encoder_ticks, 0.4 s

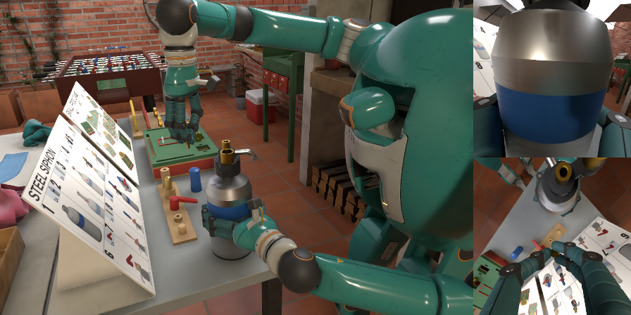R joints 104 42 -72 78 98 -96 10, 523 -82 254, 1 -1 -100, 67 74 0, 1, tips 0 -9 145, 12 7 146, -12 11 147. L joints 24 20 -22 93 -75 44 -169, 466 -28 96, 30 -95 0, -95 -30 0, 74, tips 0 46 145, 12 -45 146, -12 -45 146. Torso joints 477. Base. Camera 592 561 501, -23 -87 -43, -96 28 -4
3228,2528,1228,2936,3167,955,2167,1,0,-9,145,12,7,146,-12,11,147,2322,2273,1800,3107,1199,2552,131,74,0,46,145,12,-45,146,-12,-45,146,477,0,0,2048

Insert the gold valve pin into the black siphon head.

3296,2483,1272,2947,3215,892,1959,0,0,-4,143,12,5,145,-12,5,145,2320,2272,1799,3103,1200,2552,131,58,0,19,143,12,-20,142,-12,-20,142,479,0,0,2048
